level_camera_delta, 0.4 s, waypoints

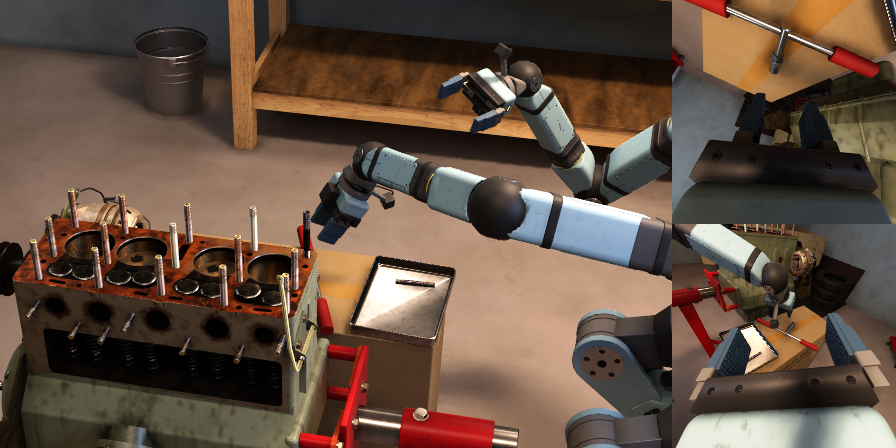R 267 1045 1989, -80 7 -60, -59 -33 74, 94. L -2 1224 1818, -51 86 -3, 26 12 -96, 44. Camera 2032, 1 56 83, 100 -2 0

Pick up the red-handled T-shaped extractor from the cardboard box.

R500500500 L491553523487512497500
